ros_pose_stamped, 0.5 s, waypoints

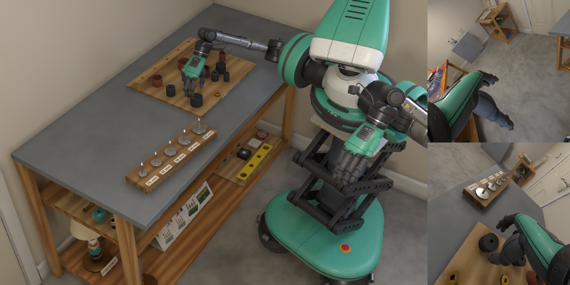R 310 -529 77, 1 0 -100, 97 26 0, 62, tips 15 8 124, 23 86 125, 6 85 125, -10 40 66, -21 39 60. L 441 250 308, 0 0 -100, -100 0 0, 96, tips 15 12 123, 21 -106 124, 4 -106 125, -13 -107 122, -28 -104 102. Base. Camera 1440 750 1337, -52 -54 -67, -73 69 1
right_pose: {position: {x: 0.3099, y: -0.5286, z: 0.0774}, orientation: {x: 0.608, y: 0.794, z: 0.001, w: 0.003}}
right_gripper: {position: 0.0623}
right_thumb: {thumb_x: 0.0150, thumb_y: 0.0082, thumb_z: 0.1243}
right_index: {index_x: 0.0233, index_y: 0.0857, index_z: 0.1254}
right_middle: {middle_x: 0.0062, middle_y: 0.0854, middle_z: 0.1253}
right_ring: {ring_x: -0.0099, ring_y: 0.0401, ring_z: 0.0659}
right_little: {little_x: -0.0212, little_y: 0.0386, little_z: 0.0596}
left_pose: {position: {x: 0.4407, y: 0.2496, z: 0.3082}, orientation: {x: 0.707, y: -0.707, z: 0.000, w: 0.000}}
left_gripper: {position: 0.0960}
left_thumb: {thumb_x: 0.0151, thumb_y: 0.0120, thumb_z: 0.1231}
left_index: {index_x: 0.0211, index_y: -0.1057, index_z: 0.1242}
left_middle: {middle_x: 0.0040, middle_y: -0.1062, middle_z: 0.1253}
left_ring: {ring_x: -0.0125, ring_y: -0.1069, ring_z: 0.1215}
left_little: {little_x: -0.0281, little_y: -0.1044, little_z: 0.1022}
base: {forward: 0.0000, left: 0.0000, turn_left: 0.000}

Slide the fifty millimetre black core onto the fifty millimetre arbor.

right_pose: {position: {x: 0.3098, y: -0.5272, z: 0.0436}, orientation: {x: 0.608, y: 0.794, z: -0.006, w: 0.000}}
right_gripper: {position: 0.0631}
right_thumb: {thumb_x: 0.0150, thumb_y: 0.0086, thumb_z: 0.1243}
right_index: {index_x: 0.0233, index_y: 0.0853, index_z: 0.1254}
right_middle: {middle_x: 0.0062, middle_y: 0.0853, middle_z: 0.1253}
right_ring: {ring_x: -0.0100, ring_y: 0.0410, ring_z: 0.0661}
right_little: {little_x: -0.0210, little_y: 0.0386, little_z: 0.0596}
left_pose: {position: {x: 0.4407, y: 0.2498, z: 0.3082}, orientation: {x: 0.707, y: -0.707, z: 0.000, w: 0.000}}
base: {forward: 0.0001, left: 0.0001, turn_left: 0.000}
